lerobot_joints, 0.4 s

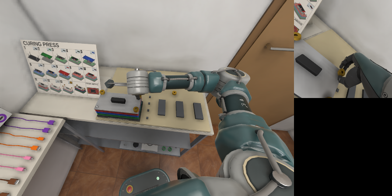R joints 70 43 -79 126 39 -101 94, 483 -88 109, 1 0 -100, 95 -31 1, 22, tips 14 28 124, 23 65 125, 5 65 125, -10 43 56, -22 42 51. Torso joints 608. Base. Head -17 53. Camera 125 -23 570, 57 -17 -80, -29 -96 0
{"j1.pos": 70.1, "j2.pos": 42.7, "j3.pos": -78.6, "j4.pos": 126.5, "j5.pos": 39.2, "j6.pos": -101.1, "j7.pos": 94.1, "grip.pos": 23, "thumb_x.pos": 13.7, "thumb_y.pos": 28.0, "thumb_z.pos": 124.2, "index_x.pos": 23.5, "index_y.pos": 64.9, "index_z.pos": 125.0, "middle_x.pos": 5.4, "middle_y.pos": 64.8, "middle_z.pos": 125.3, "ring_x.pos": -9.8, "ring_y.pos": 42.6, "ring_z.pos": 55.8, "little_x.pos": -22.0, "little_y.pos": 41.8, "little_z.pos": 51.2, "t1.pos": 607.7, "forward.pos": 0.0, "left.pos": 0.0, "turn_left.pos": 0.0, "pan.pos": -17.1, "tilt.pos": 53.3}

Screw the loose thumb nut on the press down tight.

{"j1.pos": 73.5, "j2.pos": 56.5, "j3.pos": -81.1, "j4.pos": 125.2, "j5.pos": 54.0, "j6.pos": -63.7, "j7.pos": 46.3, "grip.pos": 29, "thumb_x.pos": 14.7, "thumb_y.pos": 25.2, "thumb_z.pos": 124.2, "index_x.pos": 23.5, "index_y.pos": 69.3, "index_z.pos": 124.9, "middle_x.pos": 5.7, "middle_y.pos": 68.5, "middle_z.pos": 124.3, "ring_x.pos": -9.9, "ring_y.pos": 42.5, "ring_z.pos": 55.8, "little_x.pos": -21.7, "little_y.pos": 41.8, "little_z.pos": 51.2, "t1.pos": 607.5, "forward.pos": 0.0, "left.pos": 0.0, "turn_left.pos": 0.0, "pan.pos": -17.0, "tilt.pos": 53.3}
